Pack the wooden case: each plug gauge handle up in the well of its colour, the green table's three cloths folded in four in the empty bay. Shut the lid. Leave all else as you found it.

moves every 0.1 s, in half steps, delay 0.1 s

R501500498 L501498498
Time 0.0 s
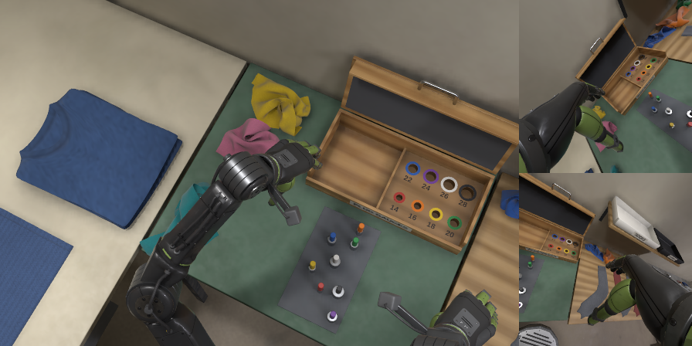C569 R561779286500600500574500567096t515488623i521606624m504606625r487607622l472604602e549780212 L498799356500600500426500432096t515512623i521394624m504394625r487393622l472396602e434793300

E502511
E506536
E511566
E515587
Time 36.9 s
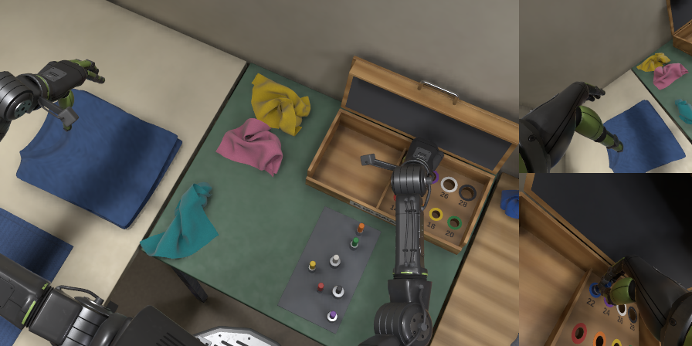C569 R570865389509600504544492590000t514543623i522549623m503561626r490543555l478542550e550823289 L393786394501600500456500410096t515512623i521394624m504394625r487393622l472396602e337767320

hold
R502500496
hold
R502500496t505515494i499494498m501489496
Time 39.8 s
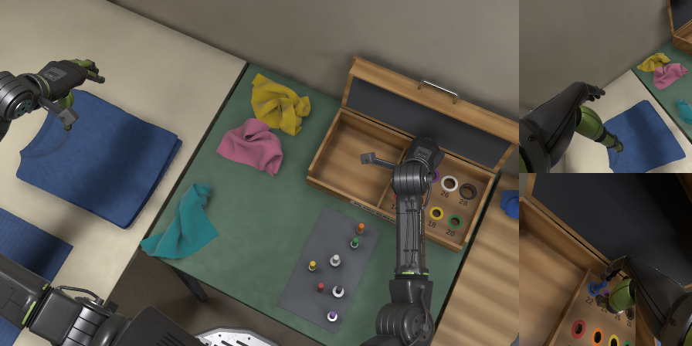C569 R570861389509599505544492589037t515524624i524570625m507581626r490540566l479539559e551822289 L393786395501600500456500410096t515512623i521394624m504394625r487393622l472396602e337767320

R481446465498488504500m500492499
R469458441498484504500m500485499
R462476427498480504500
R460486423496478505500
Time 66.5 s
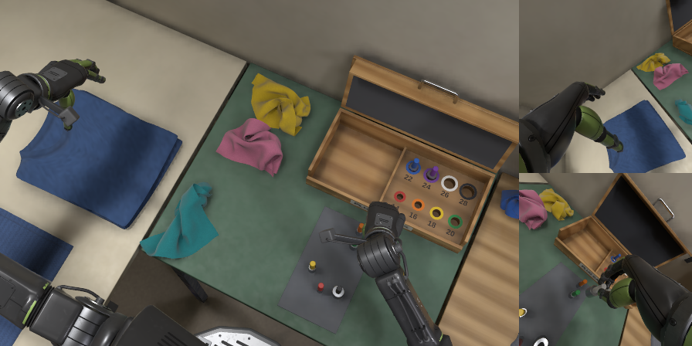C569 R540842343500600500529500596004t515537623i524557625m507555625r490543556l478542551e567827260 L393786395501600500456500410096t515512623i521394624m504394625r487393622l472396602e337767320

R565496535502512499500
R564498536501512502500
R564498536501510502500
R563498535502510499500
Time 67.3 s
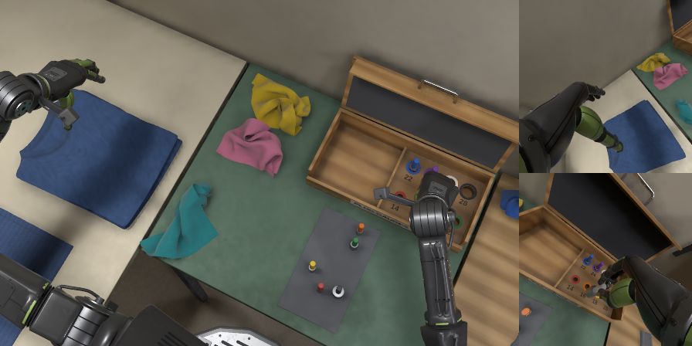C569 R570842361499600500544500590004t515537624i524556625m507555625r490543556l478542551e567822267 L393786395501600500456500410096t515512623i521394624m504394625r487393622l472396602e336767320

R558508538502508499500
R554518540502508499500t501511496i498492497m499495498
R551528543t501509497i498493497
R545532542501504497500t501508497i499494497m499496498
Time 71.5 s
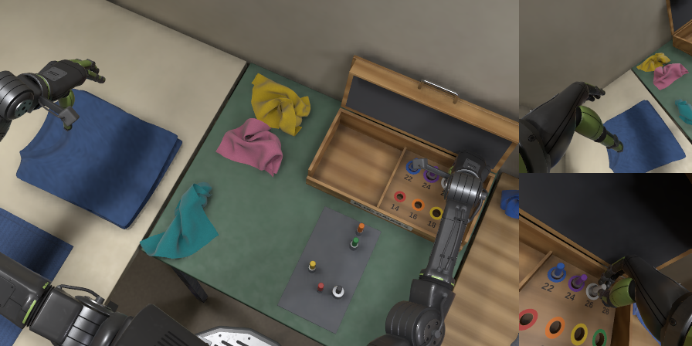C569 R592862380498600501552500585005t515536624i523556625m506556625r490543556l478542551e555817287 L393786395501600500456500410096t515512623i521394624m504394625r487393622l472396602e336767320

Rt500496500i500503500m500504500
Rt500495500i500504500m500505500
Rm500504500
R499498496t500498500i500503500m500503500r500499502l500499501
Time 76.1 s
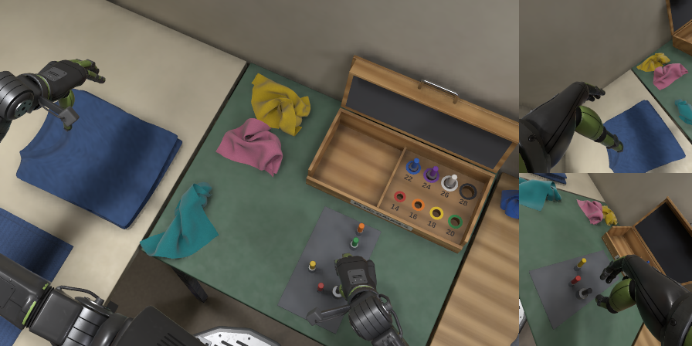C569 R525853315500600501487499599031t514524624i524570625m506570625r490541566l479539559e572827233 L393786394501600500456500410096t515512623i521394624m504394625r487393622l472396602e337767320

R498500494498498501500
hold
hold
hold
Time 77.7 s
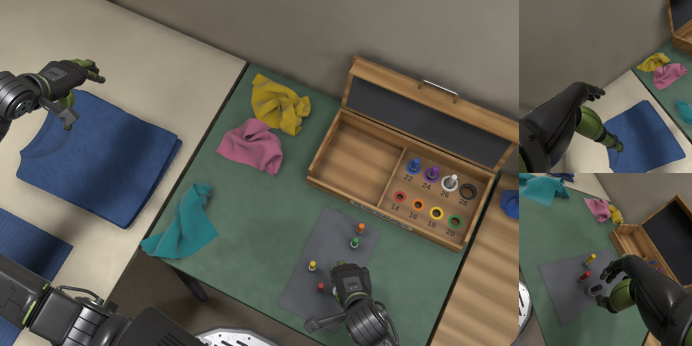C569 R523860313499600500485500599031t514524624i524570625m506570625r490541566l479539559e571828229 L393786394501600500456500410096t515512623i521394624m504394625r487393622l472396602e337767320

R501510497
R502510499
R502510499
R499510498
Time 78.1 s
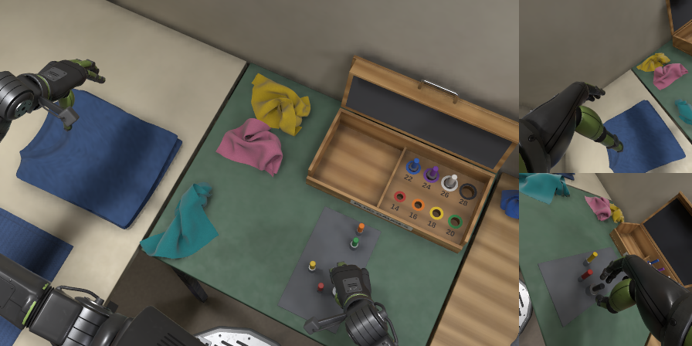C569 R523862313499600500485500599031t514524624i524570625m506570625r490541566l479539559e571829228 L393786394501600500456500410096t515512623i521394624m504394625r487393622l472396602e337767320

R499510498
R501506497
R501502497
hold
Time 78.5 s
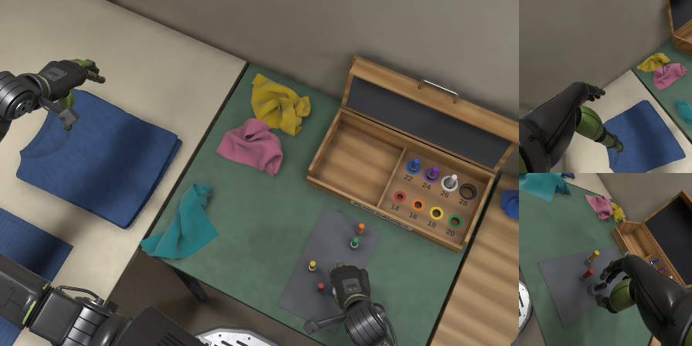C569 R523864313499600500485500599031t514524624i524570625m506570625r490541566l479539559e570830228 L393786394501600500456500410096t515512623i521394624m504394625r487393622l472396602e337767320

hold
Rt501505500i500496500m500495500
hold
Rt500505500i500495500m500495500
Rt500504500i500495500m500495500
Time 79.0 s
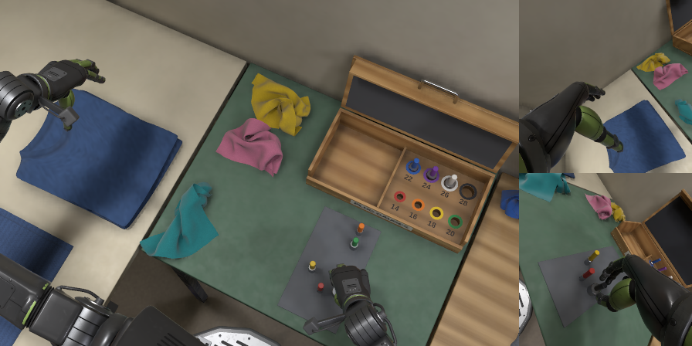C569 R523864313499600500485500599023t515528624i524566625m506566625r490541566l479539559e570830227 L393786394501600500456500410096t515512623i521394624m504394625r487393622l472396602e337767320

Rt500504500i500495500m500495500
Rt500504500i500495500m500495500
Rt500504500i500495500m500495500
Rt500504500i500495500m500495500
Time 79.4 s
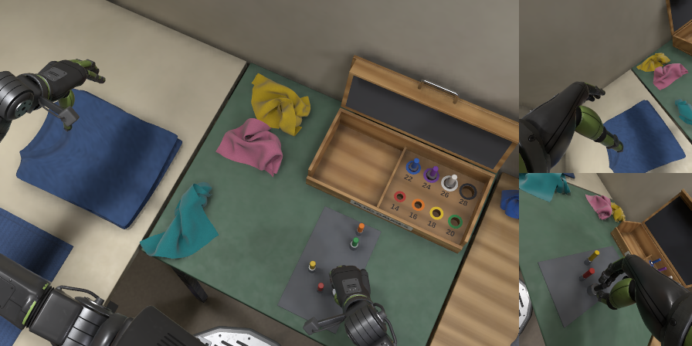C569 R523864313499600500485500599013t515533624i524560625m506561625r490541566l479539559e570830227 L393786394501600500456500410096t515512623i521394624m504394625r487393622l472396602e337767320

Rt500504500m500496500
Rt500502499i500499499m500499499
Rt501510496i499496498m500496497r500500498l500500498
Rt502517494i498493497m500493496r500500497
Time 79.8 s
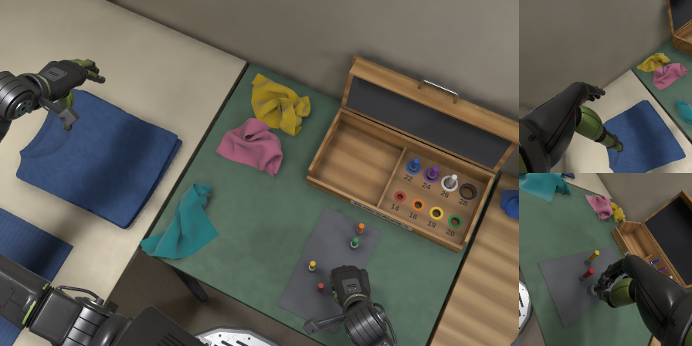C569 R523864313499600500485500599008t515535624i524557625m506558625r490541566l479539559e570830228 L393786394501600500456500410096t515512623i521394624m504394625r487393622l472396602e337767320

Rt502519493i498491497m499491496l501500497
Rt502522491i498488496m499489495r500500497
Rt502520491i498488495r500500497l501501498
Ri497487495m500489495l501501498
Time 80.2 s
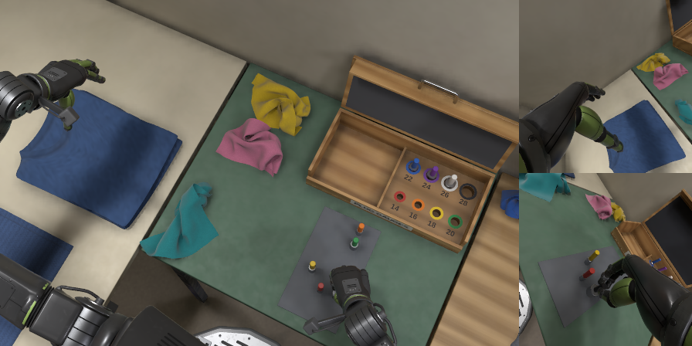C569 R523864313499600500485500599003t516539623i524557625m506557625r490540563l479539557e570830227 L393786394501600500456500410096t515512623i521394624m504394625r487393622l472396602e337767320

Rt501518493i497489496r500500497l500500498
Rt501517493m500490495l500500498
Rt501516494i498490496m500491496r500501497l500500498
Rt501515495i498491497m500492497l500501498
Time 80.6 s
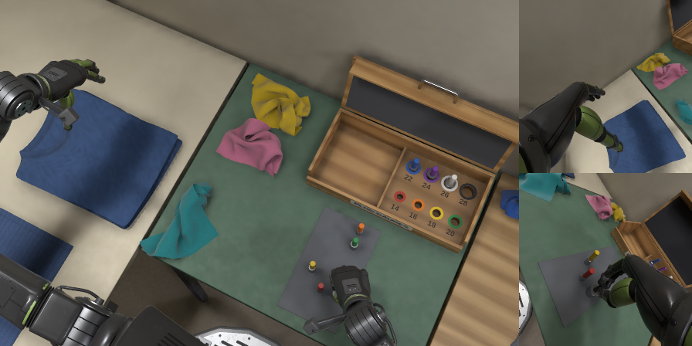C569 R523864313499600500485500599003t516538623i524556625m506556625r490540559l479540554e570830227 L393786394501600500456500410096t515512623i521394624m504394625r487393622l472396602e337767320

Rt500513496m499493497r500501498l500501498
Rt500512496i498492497m499493497
Rt500510496i498494497m500494497r499501499l500501499
Rt500509497i499495498m500495497
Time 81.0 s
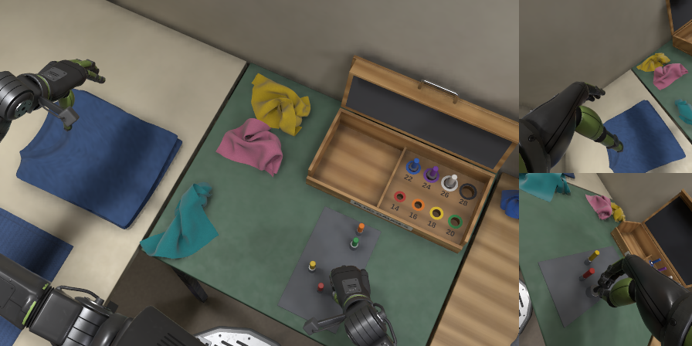C569 R523864313499600500485500599003t515538624i524556625m505556625r490541557l478541552e570830227 L393786394501600500456500410096t515512623i521394624m504394625r487393622l472396602e337767320

Rt500508497
Rt500511496i499494498m500494497r500501499
R502488499i498493497
R502474499t500512496m500493497
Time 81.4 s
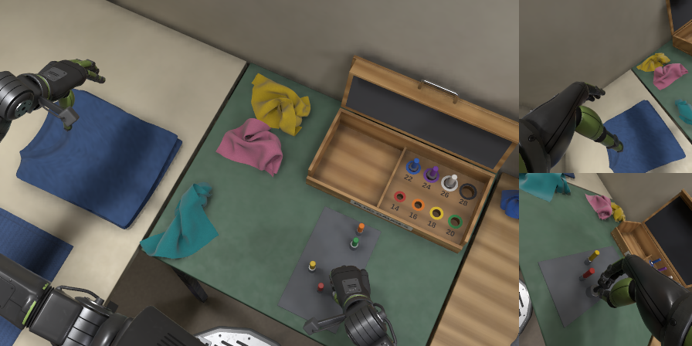C569 R523864313499600500485500599004t515538624i524556625m506556625r490542556l478542551e570830227 L393786394501600500456500410096t515512623i521394624m504394625r487393622l472396602e337767320

R501458502
R502446503
R515442511500506500500t501513495
R532446522499510498500
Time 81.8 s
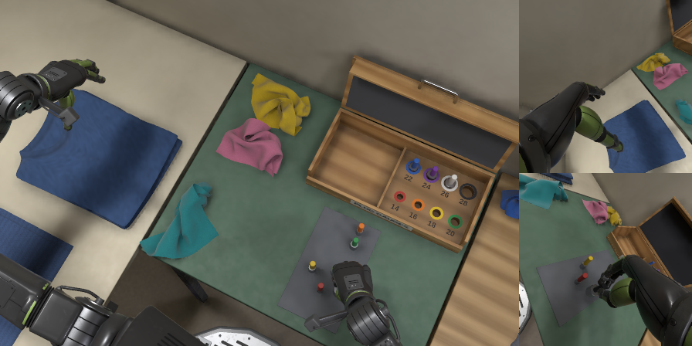C569 R524855314500600500486500599004t515538624i524556625m506556625r490543556l478542551e572828230 L393786394501600500456500410096t515512623i521394624m504394625r487393622l472396602e337767320

R550464534500514500500
R562486540500516500500
R565498542500518500500
R564498541502518499500t500513495i498492497
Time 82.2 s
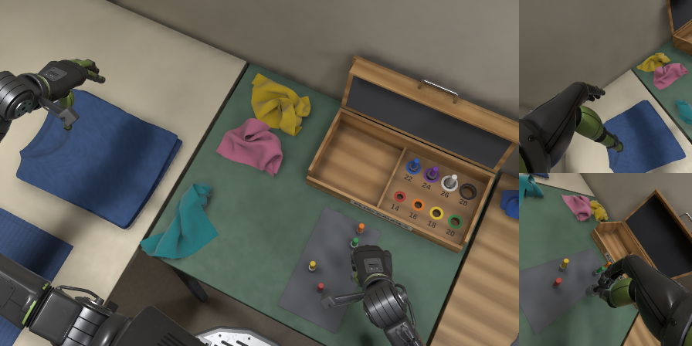C569 R535849322500600500497500600003t516538623i524556625m506556625r490543556l478542551e573825235 L393786395501600500456500410096t515512623i521394624m504394625r487393622l472396602e337767320

R564496541502518499500m500492496
R564496541502518499500
R564498541502518499500
R564498541502518499500
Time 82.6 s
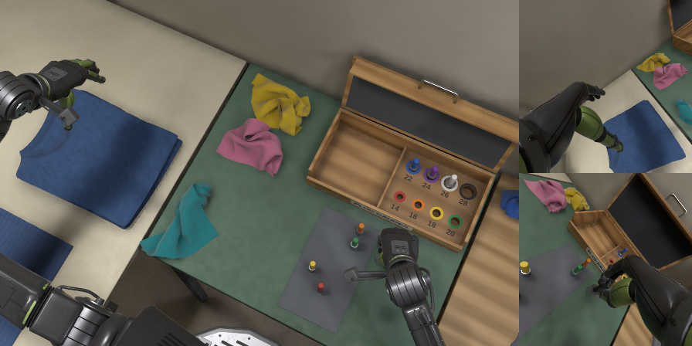C569 R549849332500600500510500599004t515538623i524556625m506556625r490543556l478542551e572826239 L393786395501600500456500410096t515512623i521394624m504394625r487393622l472396602e337767320

R564498541500518500500
R565496542502520499500
R563498542501520497500
R563498542501518497500
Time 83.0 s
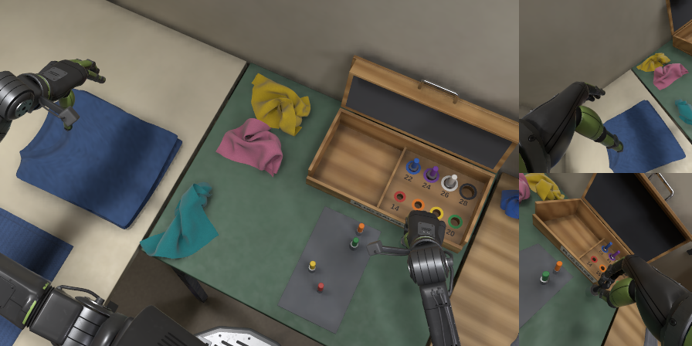C569 R562850340500600500523500597004t515538623i524556625m506556625r490543556l478542551e572826246 L393786395501600500456500410096t515512623i521394624m504394625r487393622l472396602e337767320

R564496541502518499500
R564496541502518499500
R563498542502518499500
R564498544502516499500
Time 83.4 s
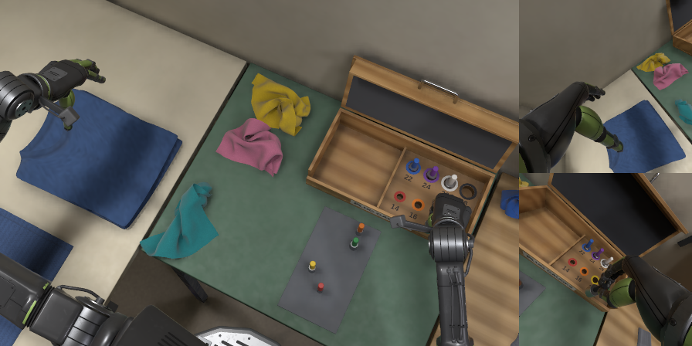C569 R578850351500600500537500593004t515538623i524556625m506556625r490543556l478542551e570825255 L393786395501600500456500410096t515512623i521394624m504394625r487393622l472396602e337767320

R560500546502514499500
R557504548502514499500
R554508550502512499500
R552510554501508497500
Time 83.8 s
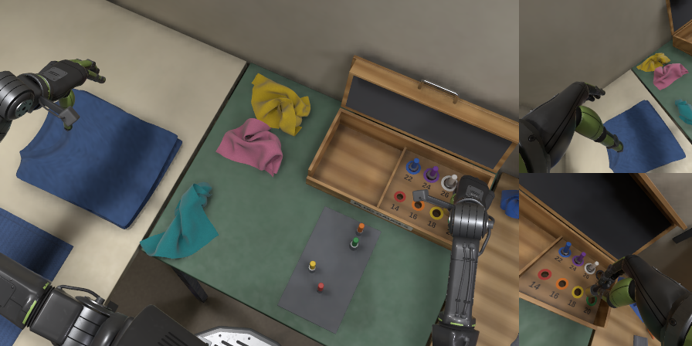C569 R589851360500600500546501589004t515538623i524556625m506556625r490543556l478542551e567822266 L393786395501600500456500410096t515512623i521394624m504394625r487393622l472396602e337767320

R546510549501506497500
R539508543502506499500
R531504532
R520502522503502498500
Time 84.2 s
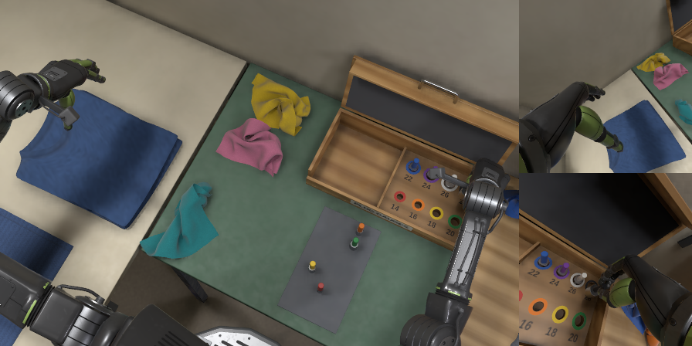C569 R600854372499600499551501586004t515538623i524556625m506556625r490543556l478542551e561816280 L393786395501600500456500410096t515512623i521394624m504394625r487393622l472396602e336767320

R511500509
R504498502501502497500
R501496497
hold
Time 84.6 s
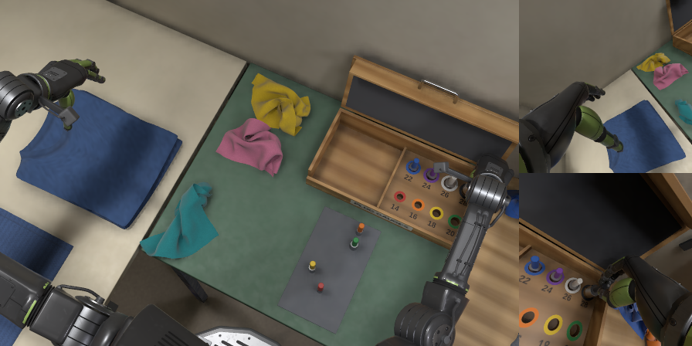C569 R602855375501600500552500585004t515538623i524556625m506556625r490543556l478542551e558813285 L393786395501600500456500410096t515512623i521394624m504394625r487393622l472396602e336767320

hold
hold
R501500497
R502502496
R502504496503500501500
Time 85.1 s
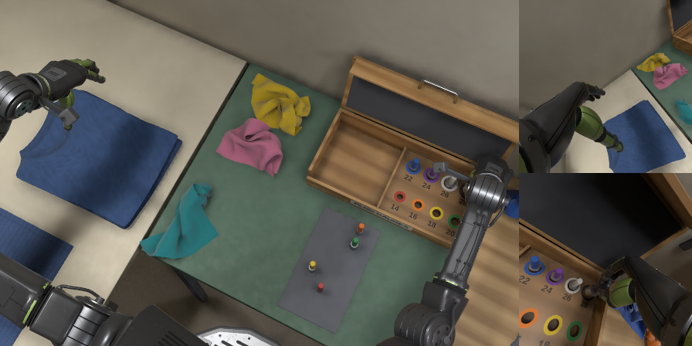C569 R602855375501600500552500585004t515538623i524556625m506556625r490543556l478542551e558813285 L393786395501600500456500410096t515512623i521394624m504394625r487393622l472396602e336767320

R501504497
R499504496502500499500
R499504496
R502506496
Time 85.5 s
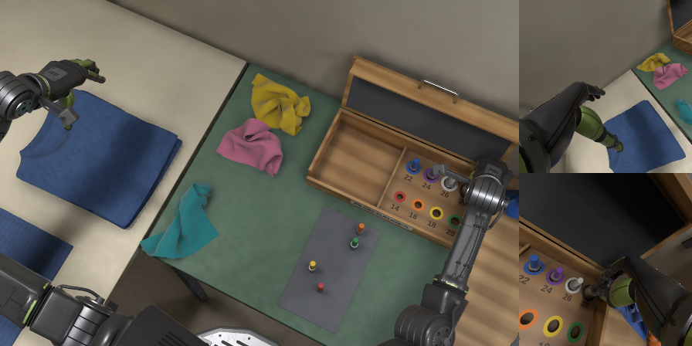C569 R603857375501600501552499585004t515538623i524556625m506556625r490543556l478542551e558814284 L393786395501600500456500410096t515512623i521394624m504394625r487393622l472396602e336767320

R501506497
R499504498
R499504498
R501506497t499512496
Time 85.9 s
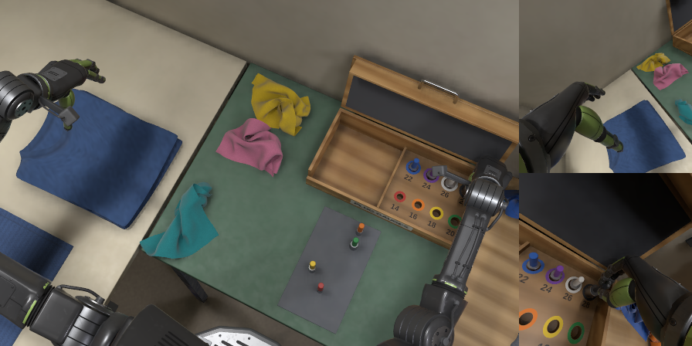C569 R603858375501600501552498585004t515538623i524556625m506556625r490543556l478542551e558815284 L393786395501600500456500410096t515512623i521394624m504394625r487393622l472396602e336767320

R499506496
R499506496
R501504497
R501506497
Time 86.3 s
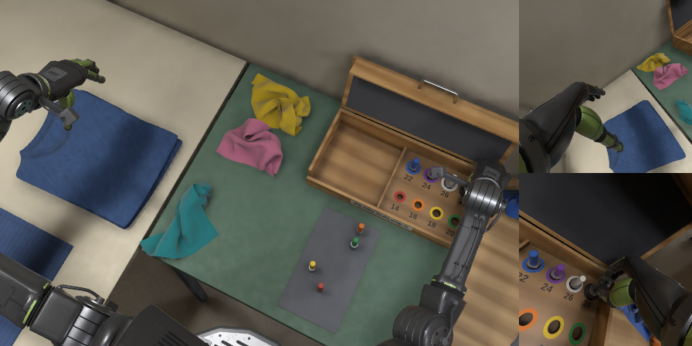C569 R603860375501600501552499585004t515537624i524556625m506556625r490543556l478542551e558816284 L393786395501600500456500410096t515512623i521394624m504394625r487393622l472396602e336767320

R501504497
R499504496
hold
R501500497
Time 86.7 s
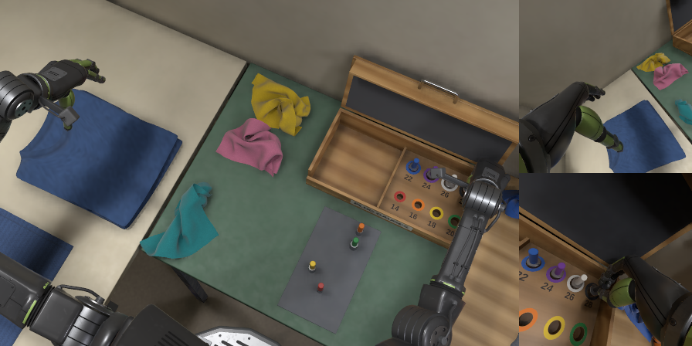C569 R603862375501600501552499585004t515537624i524556625m506556625r490543556l478542551e557816285 L393786395501600500456500410096t515512623i521394624m504394625r487393622l472396602e336767320

hold
hold
hold
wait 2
R498496497
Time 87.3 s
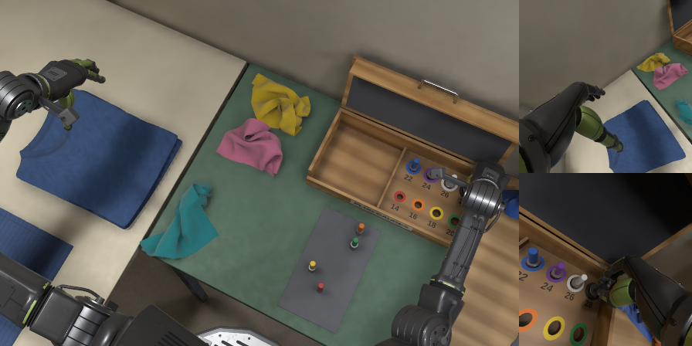C569 R603862375501600501552499585004t515537624i524556625m506556625r490543556l478542551e557816285 L393786395501600500456500410096t515512623i521394624m504394625r487393622l472396602e336767320

hold
hold
R499498496t500510497i499495498m500494497
Rt500504499i500498499m500498499
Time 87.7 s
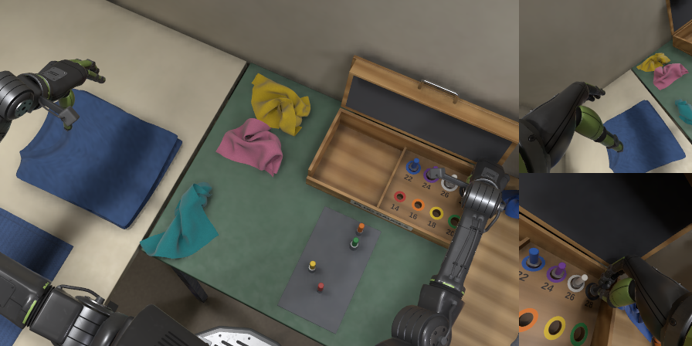C569 R603862375501600501552498585004t515537624i524556625m506556625r490543556l478542551e557816285 L393786395501600500456500410096t515512623i521394624m504394625r487393622l472396602e336767320

Rt500499500i500501500m500501500
R499496496t500497500i500503500m500503500
Rt500496500i500504500m500504500
Ri500503500
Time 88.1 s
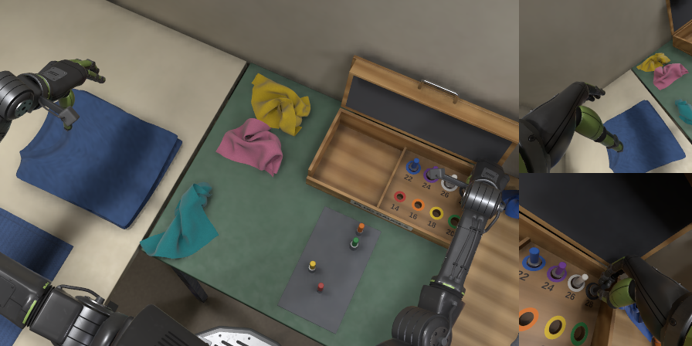C569 R603862375501600501552498585009t515535624i524558625m506559625r490543556l478542551e558817284 L393786395501600500456500410096t515512623i521394624m504394625r487393622l472396602e336767320

hold
Rm500502500r500499501l500499501
Rt500499500i500501500r500497503l500500503
Rt500498500r500498506l500499504
R499498496i500502500r500499504l501497504
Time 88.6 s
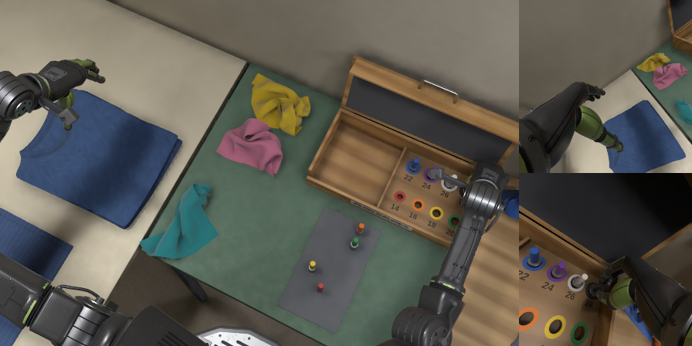C569 R603862374501600501552498585013t515533624i524561625m506562625r490542556l478541552e558817284 L393786395501600500456500410096t515512623i521394624m504394625r487393622l472396602e336767320

Rr500500503l501498505
R500498493r500500502
Rr500500502
Rr500500502l500500502
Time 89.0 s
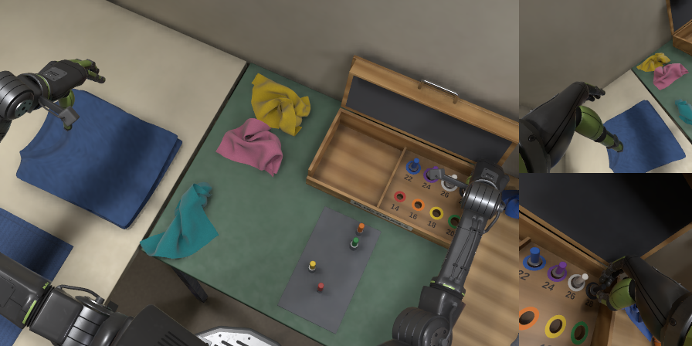C569 R602862374501600501552498585017t515531624i524563625m506563625r490540562l479539558e558817284 L393786395501600500456500410096t515512623i521394624m504394625r487393622l472396602e336767320

Rr500500502
Rr500500502
Rr500500502
R499486498
R499472498
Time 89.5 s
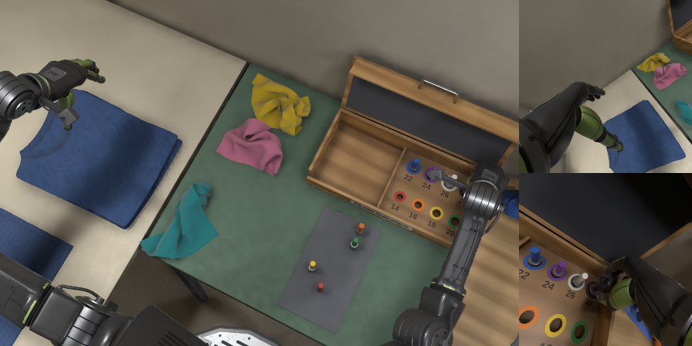C569 R602862374501600501552498585017t515531624i524563625m506563625r490540565l478539560e558817283 L393786395501600500456500410096t515512623i521394624m504394625r487393622l472396602e336767320

R493458493500498500500
R485452489500496500500e518488483
R488464489500496500500
hold
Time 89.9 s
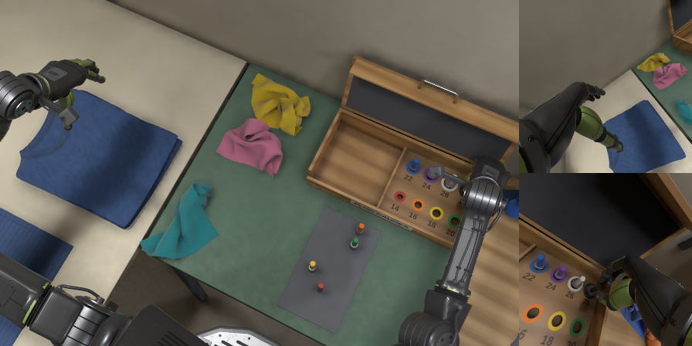C569 R600853373502600501551498586017t515531624i524563625m506563625r490540566l478539560e560815281 L393786395501600500456500410096t515512623i521394624m504394625r487393622l472396602e336767320

hold
hold
hold
hold
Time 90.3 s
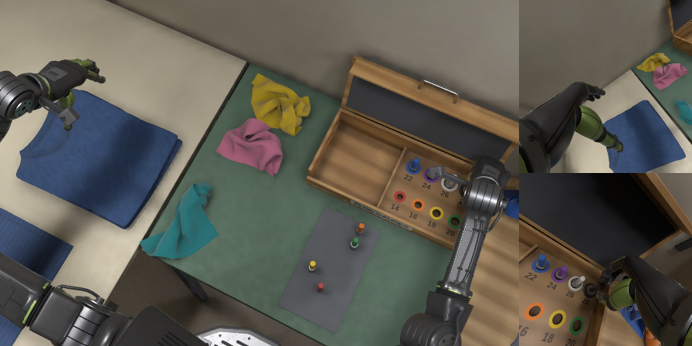C569 R600853373502600501550499586017t515531624i524563625m506563625r490540566l478539560e561815281 L393786395501600500456500410096t515512623i521394624m504394625r487393622l472396602e336767320

R470494477500494500500t500492501i500507501m500507500
R439494457500488500500
R428494448500486500500i500506500m500506500
R428494448499484503500
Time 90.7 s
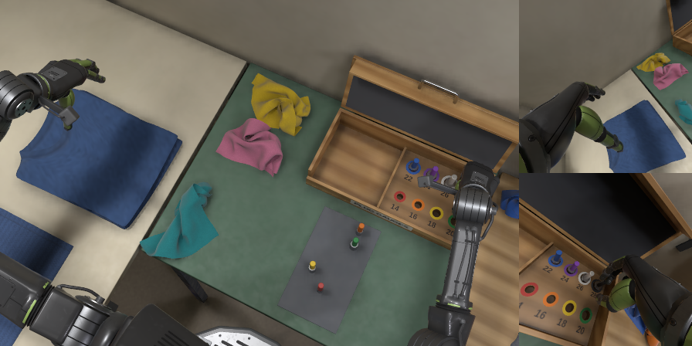C569 R592852368502600501545498589029t515525625i524569626m506568625r490540566l478539560e564819274 L393786395501600500456500410096t515512623i521394624m504394625r487393622l472396602e336767320

R427496450499484503500
R428496452499484503500
R427496450497484502500
R427496450497484502500
